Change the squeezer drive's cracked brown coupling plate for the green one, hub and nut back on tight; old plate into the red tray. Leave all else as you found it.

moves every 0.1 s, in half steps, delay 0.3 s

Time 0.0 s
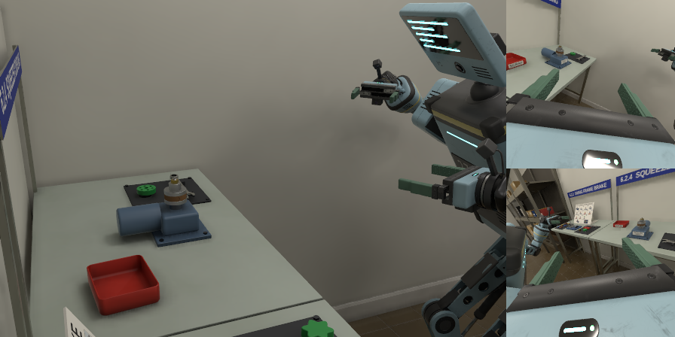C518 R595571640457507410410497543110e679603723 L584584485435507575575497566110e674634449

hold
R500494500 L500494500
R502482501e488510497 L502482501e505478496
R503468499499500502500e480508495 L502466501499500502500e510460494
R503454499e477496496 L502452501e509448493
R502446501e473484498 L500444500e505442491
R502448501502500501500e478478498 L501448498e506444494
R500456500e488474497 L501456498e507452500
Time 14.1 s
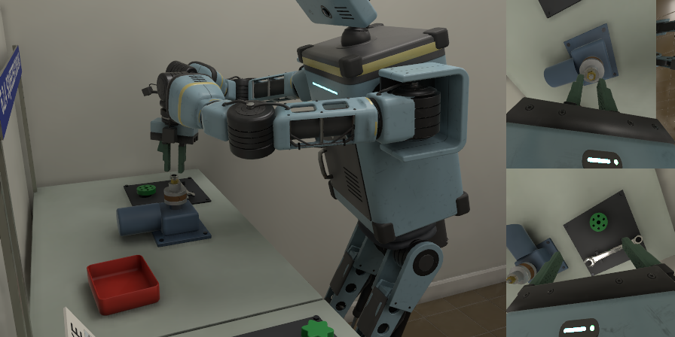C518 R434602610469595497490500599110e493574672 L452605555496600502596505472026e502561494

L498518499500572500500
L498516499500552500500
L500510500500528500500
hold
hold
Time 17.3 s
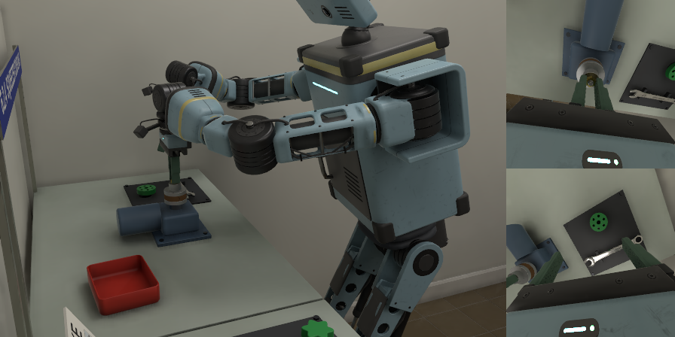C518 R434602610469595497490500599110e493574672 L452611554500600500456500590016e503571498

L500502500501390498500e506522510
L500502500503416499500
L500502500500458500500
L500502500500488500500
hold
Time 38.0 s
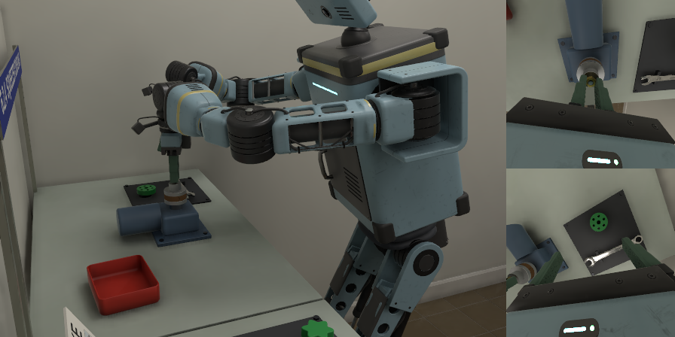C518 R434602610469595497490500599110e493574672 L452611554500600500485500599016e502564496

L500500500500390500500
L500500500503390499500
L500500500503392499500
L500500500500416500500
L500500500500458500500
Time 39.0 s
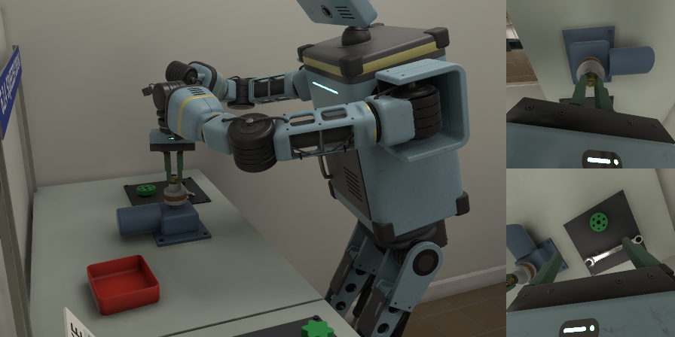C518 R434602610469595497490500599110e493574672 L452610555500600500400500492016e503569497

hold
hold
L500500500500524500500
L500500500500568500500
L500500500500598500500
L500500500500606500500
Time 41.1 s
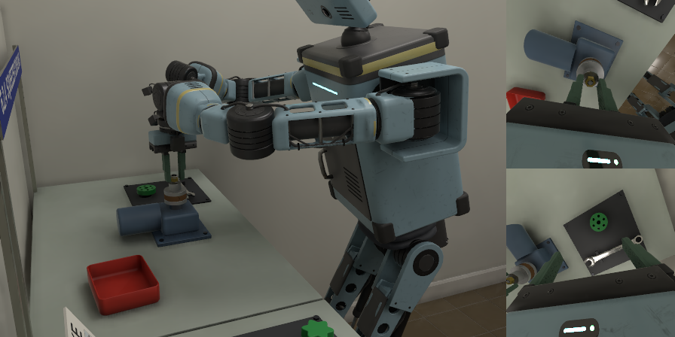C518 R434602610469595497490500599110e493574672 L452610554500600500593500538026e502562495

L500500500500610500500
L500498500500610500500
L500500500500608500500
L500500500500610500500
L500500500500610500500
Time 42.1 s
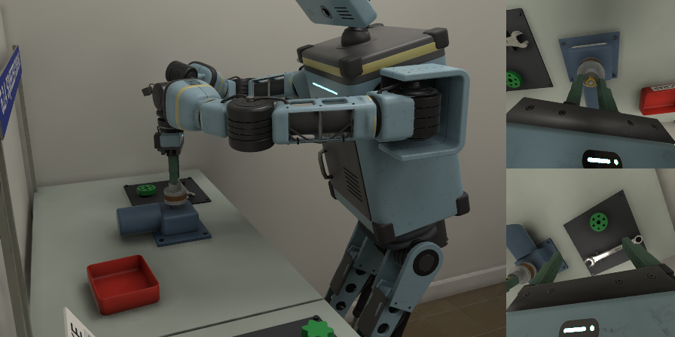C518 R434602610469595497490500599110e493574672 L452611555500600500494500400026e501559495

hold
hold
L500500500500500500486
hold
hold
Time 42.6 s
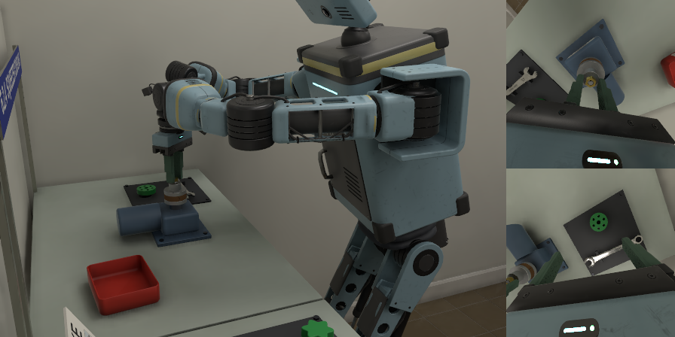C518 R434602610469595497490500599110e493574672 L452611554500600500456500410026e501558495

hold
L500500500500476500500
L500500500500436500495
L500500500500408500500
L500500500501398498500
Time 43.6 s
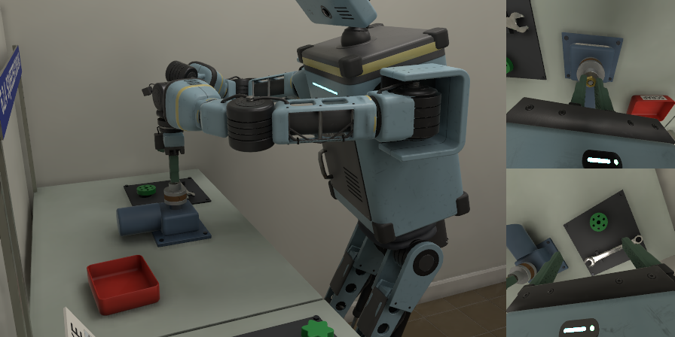C518 R434602610469595497490500599110e493574672 L452610554500600500532500405016e501559495

L500498500500396500500
L500498500500396500500
L500498500500396500500
L500498500502396501500
L500498500502394501500e502512501
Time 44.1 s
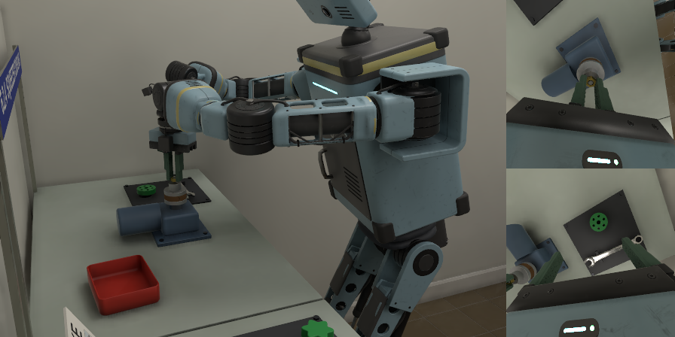C518 R434602610469595497490500599110e493574672 L452610554500600500596500472016e501560495

L500498500501396498500
L500498500501396498500
L500498500500398500500
L500498500500396500500
L500498500500394500500
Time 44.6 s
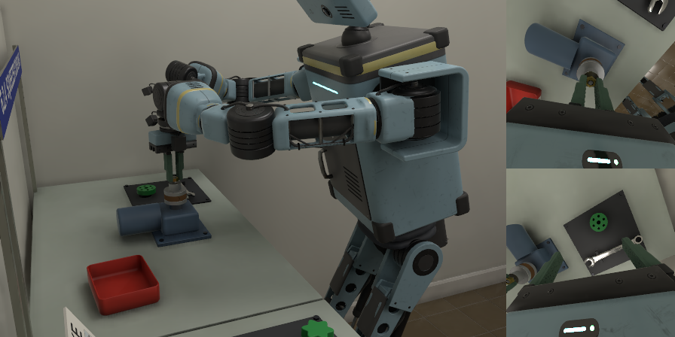C518 R434602610469595497490500599110e493574672 L452610554500600500578500563016e502562495

L500498500500396500500
L500498500500398500500
L500498500501396498500
L500498500501396498500
L500498500500396500500e501516503
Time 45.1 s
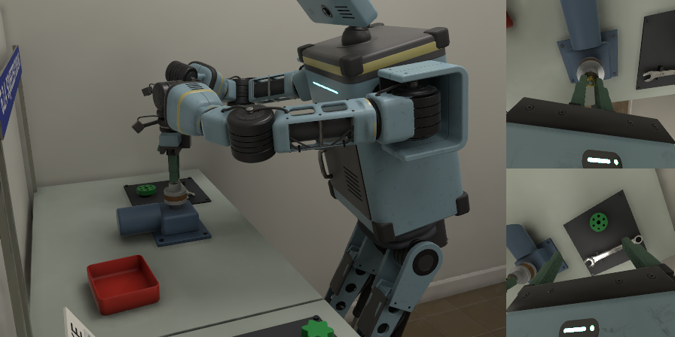C518 R434602610469595497490500599110e493574672 L452610554500600500494500600016e502564496

L500498500500396500500
L500498500500396500500
L500498500500396500500
L500498500500396500500
L500496500500420500500
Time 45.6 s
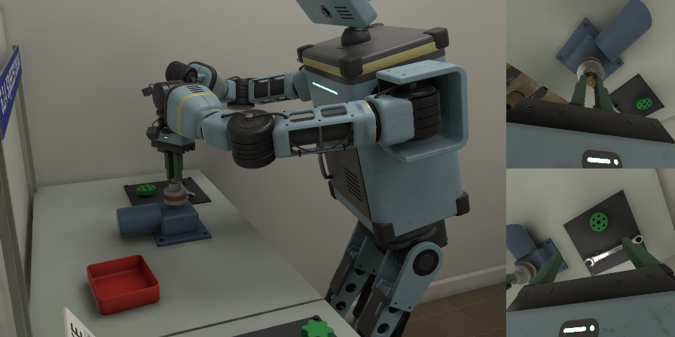C518 R434602610469595497490500599110e493574672 L452610554500600500415500552016e502567497

L502496501500460500500
L500496500
hold
hold
hold
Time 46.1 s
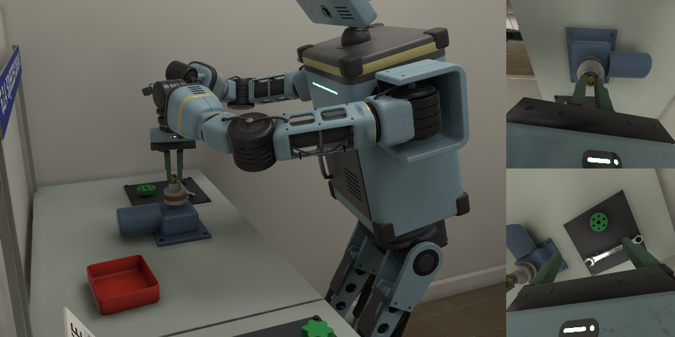C518 R434602610469595497490500599110e493574672 L452609554500600500402500480016e502569498

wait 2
R500500500500500500466 L500480500
L502462497500502500500
L511460486500508500500
L519474467501514498500e502488457
L529486447500524500500e507484430
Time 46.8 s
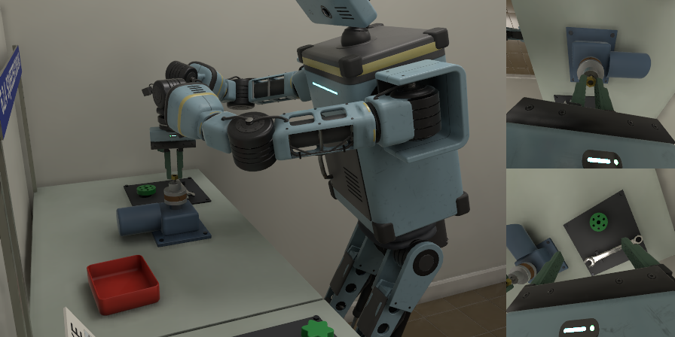C518 R434602610469595497490500599100e493574672 L452608554500600500402500480016e502568498

R500500496 L534496434500530500500e512478412
R506500482500496500500 L539504430500534500500e518474406
R512500463500492500500 L541512431499536497500e523484414
R521498441502490501500 L536526435499536497500
R527498423502486501500 L531544444501536498500
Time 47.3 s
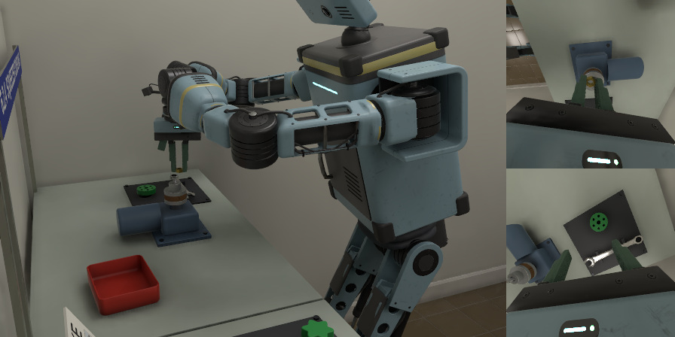C518 R434602610469595497490500599076e493574672 L458601544499600500400499497016e503563484

R530498413500484500500 L527560451500536500500
R530498411499484502500 L523568458500536500500
R532500407499482502500 L521574461500536500500
R532500407500482500500 L521576461500534500500
R531498409500484500500 L521576461499534502500
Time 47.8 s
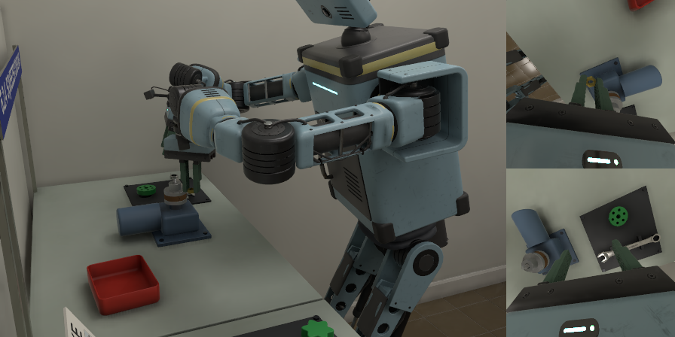C518 R439602593469595494479500598076e487576662 L467610528500600501405500530016e510566465

R532498410500484500500e478486436 L521574461499534502500
R530498413500484500500e478474443 L518570466500532500500
R527498423500486500500e483480446 L513562475500524500500
R522502439498488499500 L509554485500514500500
R514500460498492499500 L504538493500506500500
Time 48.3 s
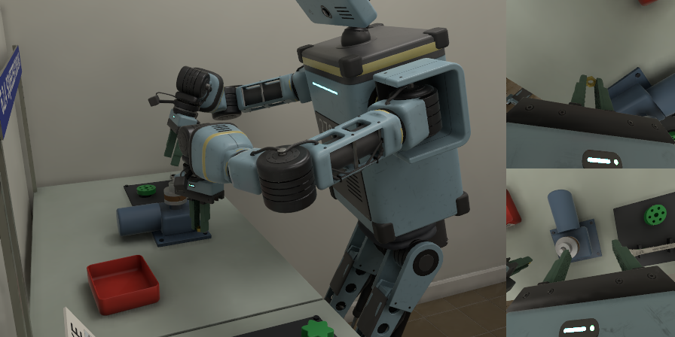C518 R447602568470595489464499593076e480576645 L472631517500600500419499559016e518575455

R507500481500496500500 L501530498
L499524502
L499514502
hold
hold
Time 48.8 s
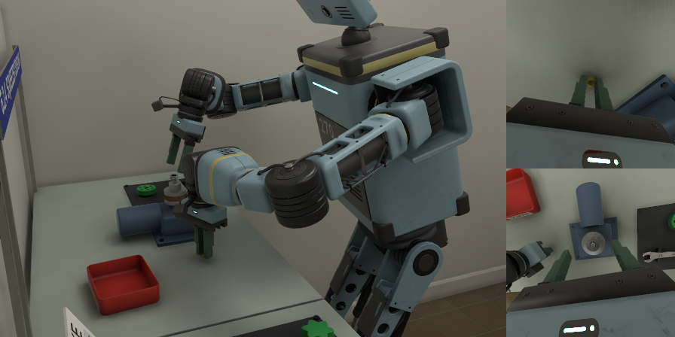C518 R452602554471595486456500590076e477574634 L474644514500600501427500569016e521580453

hold
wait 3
R495520501500500500474
R492540502
R492548502
R496542500
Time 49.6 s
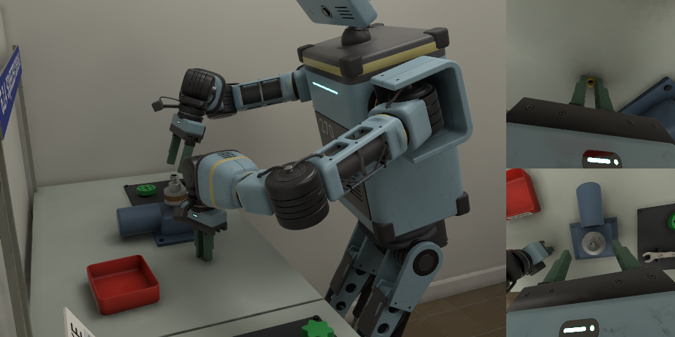C518 R452602554471595486456500590076e477574634 L474645514500600501427500569016e521581453

R498538499
R500532500
R500518500
R500506500
hold
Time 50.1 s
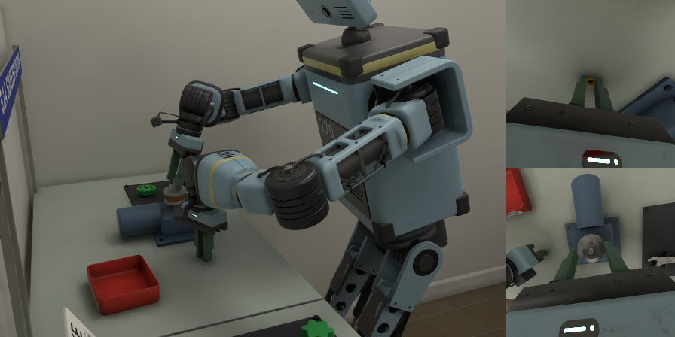C518 R450613555471595487456499590050e479579636 L474645514500600501427500569016e521581453

R500500500
hold
hold
R500500500500500500460 L500502500500500500529
R500500500500500500460
R500500500500500500460
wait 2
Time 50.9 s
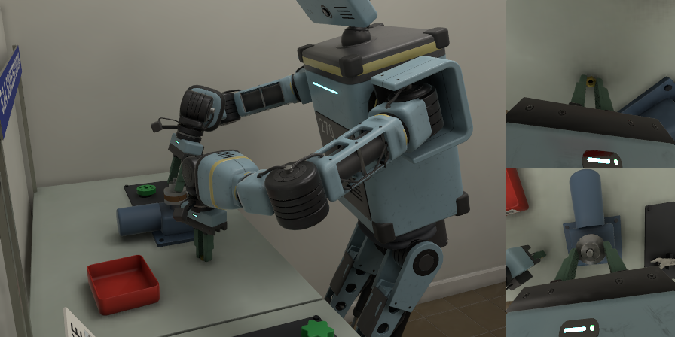C518 R450615555471595486456499590040e479580636 L474645514500600501427500569019e521581453

hold
R500488500 L500488500
R500470500 L500470500
R500452500 L500452500499504502500
R500442500 L503444499498508503500
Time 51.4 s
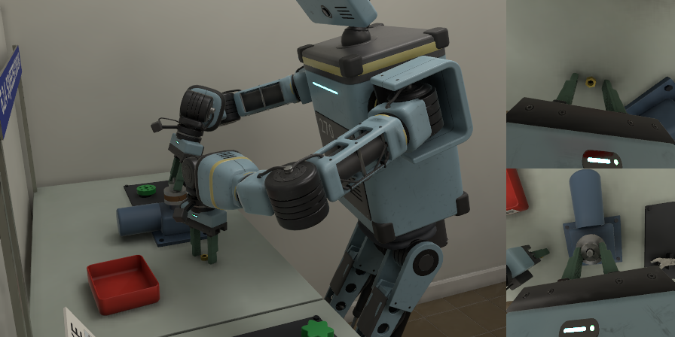C518 R450615555471595487456499590032e479580636 L474645514500600500427500569045e521581453

R500440504 L501446498499516506500
R497444510 L502456497497526510500
R487460530 L502462497496532511500
R475478555 L502464497496534511500
R466498577 L501462498496534511500e504470486
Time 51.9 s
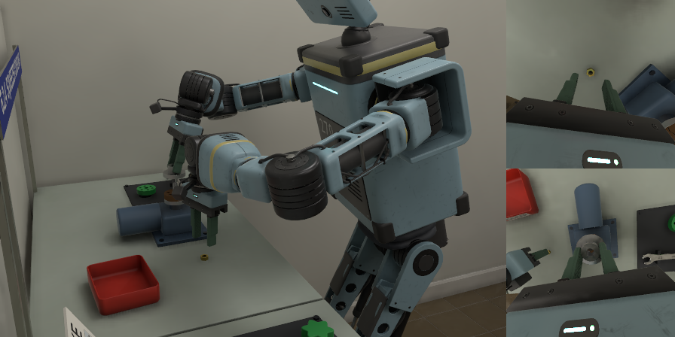C518 R450602555471595486456499590032e477574635 L474632513496600500434498575045e521575451

R462512589 L501462498495534513500
R466532582 L502462497495534513500
R475562562 L502462497496534511500
R482586538 L502462497496534511500
R487598525 L502460497496534511500
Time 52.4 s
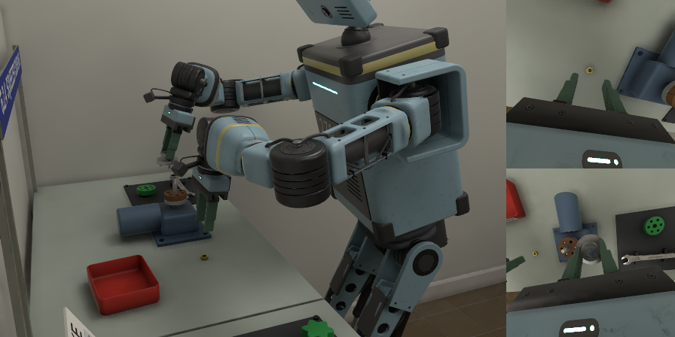C518 R443600573471595486456500590032e480572648 L475622513484599498461495592045e522569447

R493596517 L501462498496534511500
R496590511 L501462498496534514500
R497576510 L503462499496534514500
R499560506 L504462498496532511500
R499546502 L501468498497528510500
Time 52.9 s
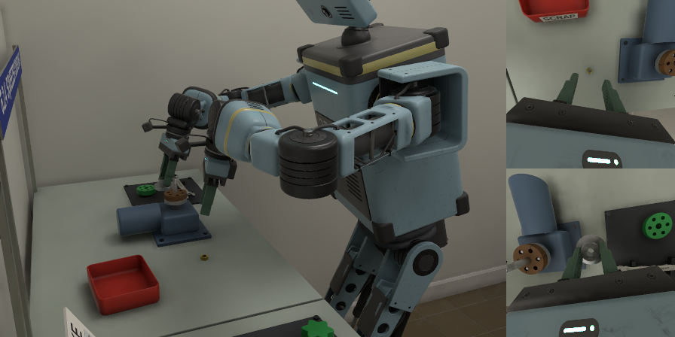C518 R439624582471595487456499590032e487581658 L475612512473596501492496600045e525563443

R501536498 L500478500499520506500
R501524498 L500486500498512503500
R500510500 L501494498499506502500
hold
hold
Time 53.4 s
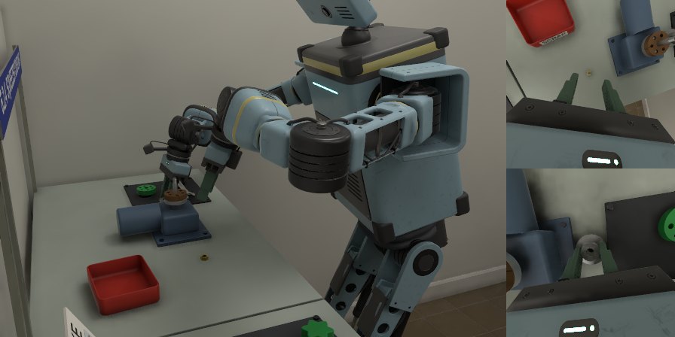C518 R439638583471595487456499590032e490588658 L475604512465594507517499599045e528559439

hold
R502500501498500499537 L491500520500502500531
R502498501 L478500541500504500500e465494532
R500482500 L464500565500508500500e449492551
R498464503500502500500 L453500579500510500500
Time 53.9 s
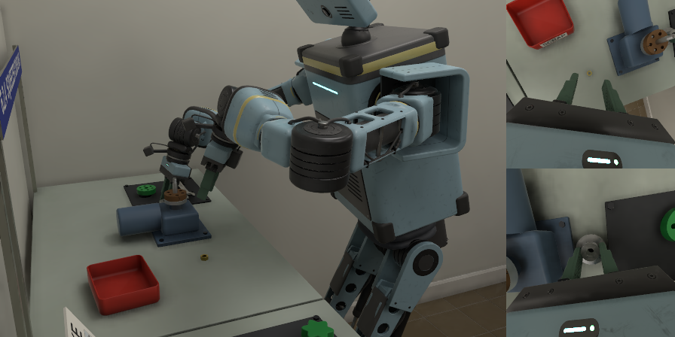C518 R438639583471595487456499590032e490588658 L475603512465593507519500598045e529559438

R489452514499506502500 L447498590500512500500
R482456531500510500500 L448500592500514500500
R468468551500518500500 L450498593500514500500
R454480570500526500500 L449498591499512502500
R448490581500528500500 L453506584501510503500
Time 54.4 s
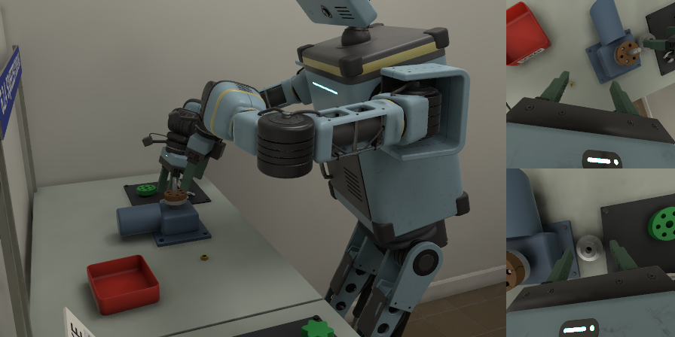C518 R437631585471595487458500591069e489586660 L464603531466594510528500596076e516558453

R446490584499530502500e510480529 L460518572502510501500
R450492580499528502500 L474540545
R455492573500526500500 L488556521
R465494556502520501500 L497562505
R474494536501514503500 L497552501
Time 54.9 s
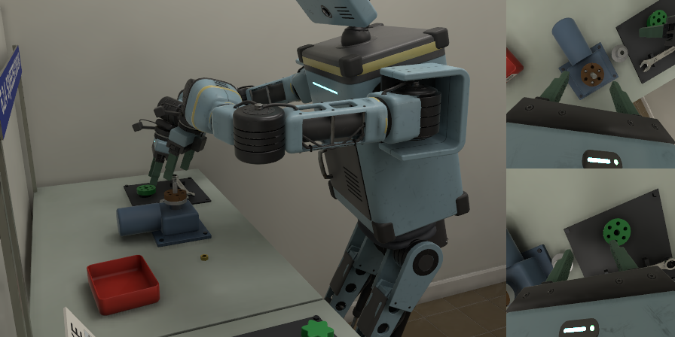C518 R425626605468594493481500598069e492581667 L453606553467594514538500593076e505559475

R487496518 L498542499
R496500507500502500500 L500532500
L501518498
R501500498 L501506498
hold
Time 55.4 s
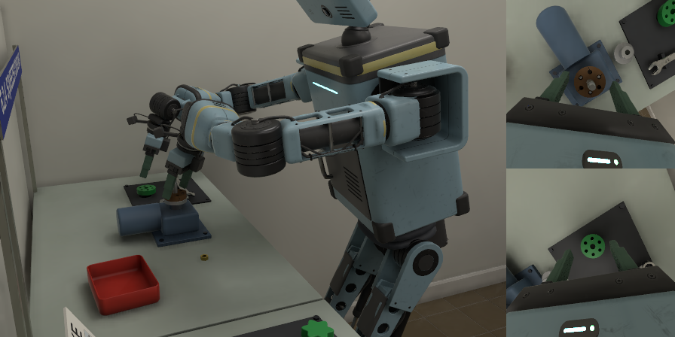C518 R419625616467594498494500600069e493579670 L452620555467593514538499593076e505566479

hold
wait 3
R500508500500508500508 L500500500500502500460
R500520500500516500500 L500496500500502500460
R500532500500526500500 L500480500500500500460
R499538502500530500500 L500460500500500500460
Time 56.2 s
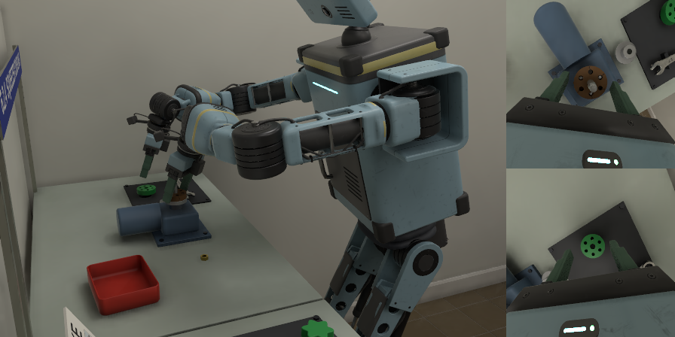C518 R419625616467594498494500600069e493579670 L452621555467593514538499593076e505567478

R501540503501528498500 L500448500499500502490
R501540503501522498500 L500442500500500500490
R500538500500514500500 L500444496500498500490
R501534498 L496448486
R500520500 L491466460500494500500
